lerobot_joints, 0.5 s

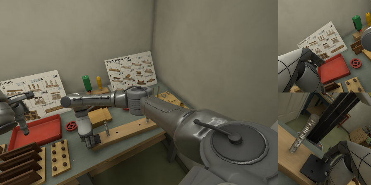R joints 62 26 -64 63 102 -96 -121, 618 -106 857, 2 10 -99, -96 27 1, 55, tips 13 15 134, 26 86 135, 7 86 135, -11 46 60. L joints 69 42 -62 114 44 -91 80, 671 73 1105, 0 0 -100, -100 0 0, 104, tips 9 10 133, 25 -112 135, 7 -113 135, -11 -113 131. Torso joints 811. Base. Head -39 38. Camera 125 -54 1522, 61 -49 -62, -63 -78 0
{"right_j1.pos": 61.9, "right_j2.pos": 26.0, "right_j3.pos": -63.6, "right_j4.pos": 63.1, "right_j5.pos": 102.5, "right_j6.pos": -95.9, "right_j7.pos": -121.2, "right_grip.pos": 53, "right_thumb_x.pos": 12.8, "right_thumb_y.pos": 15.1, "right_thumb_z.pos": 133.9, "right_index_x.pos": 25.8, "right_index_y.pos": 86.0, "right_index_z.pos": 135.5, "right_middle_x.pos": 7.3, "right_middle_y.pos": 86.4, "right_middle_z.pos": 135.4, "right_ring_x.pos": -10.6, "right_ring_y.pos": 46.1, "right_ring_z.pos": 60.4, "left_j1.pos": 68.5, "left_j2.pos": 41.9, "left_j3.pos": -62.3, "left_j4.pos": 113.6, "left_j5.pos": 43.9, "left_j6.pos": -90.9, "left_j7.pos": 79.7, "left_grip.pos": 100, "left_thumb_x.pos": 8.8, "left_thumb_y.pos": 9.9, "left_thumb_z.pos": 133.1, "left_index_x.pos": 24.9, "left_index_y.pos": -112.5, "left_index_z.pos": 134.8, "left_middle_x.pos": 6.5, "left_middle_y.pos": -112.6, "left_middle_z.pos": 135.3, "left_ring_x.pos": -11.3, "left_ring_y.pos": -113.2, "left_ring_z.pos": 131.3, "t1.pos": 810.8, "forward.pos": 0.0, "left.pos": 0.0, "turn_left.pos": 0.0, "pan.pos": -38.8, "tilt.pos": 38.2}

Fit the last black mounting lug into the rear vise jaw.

{"right_j1.pos": 61.9, "right_j2.pos": 26.1, "right_j3.pos": -63.6, "right_j4.pos": 63.2, "right_j5.pos": 102.5, "right_j6.pos": -95.9, "right_j7.pos": -121.2, "right_grip.pos": 39, "right_thumb_x.pos": 12.7, "right_thumb_y.pos": 20.0, "right_thumb_z.pos": 134.1, "right_index_x.pos": 25.8, "right_index_y.pos": 83.9, "right_index_z.pos": 135.5, "right_middle_x.pos": 7.3, "right_middle_y.pos": 84.4, "right_middle_z.pos": 135.5, "right_ring_x.pos": -10.6, "right_ring_y.pos": 45.4, "right_ring_z.pos": 60.9, "left_j1.pos": 68.5, "left_j2.pos": 41.9, "left_j3.pos": -62.3, "left_j4.pos": 113.6, "left_j5.pos": 43.9, "left_j6.pos": -90.9, "left_j7.pos": 79.7, "left_grip.pos": 100, "left_thumb_x.pos": 8.8, "left_thumb_y.pos": 9.9, "left_thumb_z.pos": 133.1, "left_index_x.pos": 24.9, "left_index_y.pos": -112.5, "left_index_z.pos": 134.8, "left_middle_x.pos": 6.5, "left_middle_y.pos": -112.6, "left_middle_z.pos": 135.3, "left_ring_x.pos": -11.3, "left_ring_y.pos": -113.2, "left_ring_z.pos": 131.3, "t1.pos": 810.9, "forward.pos": -0.1, "left.pos": -0.1, "turn_left.pos": 0.0, "pan.pos": -38.7, "tilt.pos": 38.2}
